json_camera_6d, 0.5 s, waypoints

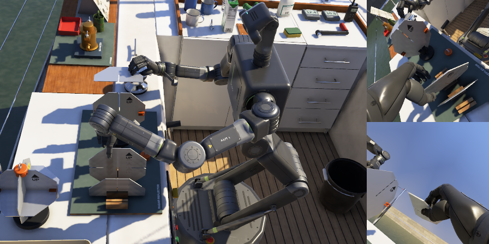R -228 -213 1848, -84 44 -32, 0 -58 -81, 0, tips 17 35 125, 21 46 116, 5 46 113, -11 44 113, -22 45 101. L -263 103 1526, -11 86 51, 2 51 -86, 40, tips 15 -19 125, 21 -74 126, 4 -74 125, -12 -75 122, -28 -77 109. Base. Camera 1359, 11 -71 -69
{"right": {"position": [-0.228, -0.213, 1.848], "rotation": [0.541, 0.685, -0.488, 0.002, -0.582, -0.813], "gripper": 0.000, "thumb": [0.017, 0.035, 0.125], "index": [0.021, 0.046, 0.116], "middle": [0.005, 0.046, 0.113], "ring": [-0.011, 0.044, 0.113], "little": [-0.022, 0.045, 0.101]}, "left": {"position": [-0.263, 0.103, 1.526], "rotation": [0.994, 0.082, 0.077, 0.024, 0.512, -0.859], "gripper": 0.040, "thumb": [0.015, -0.019, 0.125], "index": [0.021, -0.074, 0.126], "middle": [0.004, -0.074, 0.125], "ring": [-0.012, -0.075, 0.122], "little": [-0.028, -0.077, 0.109]}, "base": [0.000, 0.000, 0.000]}

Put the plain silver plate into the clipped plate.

{"right": {"position": [-0.227, -0.213, 1.848], "rotation": [0.541, 0.686, -0.487, 0.005, -0.581, -0.814], "gripper": 0.000, "thumb": [0.020, 0.073, 0.107], "index": [0.019, 0.033, 0.106], "middle": [0.005, 0.033, 0.102], "ring": [-0.011, 0.044, 0.114], "little": [-0.022, 0.045, 0.101]}, "left": {"position": [-0.266, 0.118, 1.541], "rotation": [0.993, 0.083, 0.078, 0.024, 0.512, -0.858], "gripper": 0.040, "thumb": [0.015, -0.019, 0.125], "index": [0.021, -0.074, 0.126], "middle": [0.004, -0.074, 0.125], "ring": [-0.012, -0.075, 0.121], "little": [-0.028, -0.077, 0.109]}, "base": [0.000, 0.000, 0.000]}
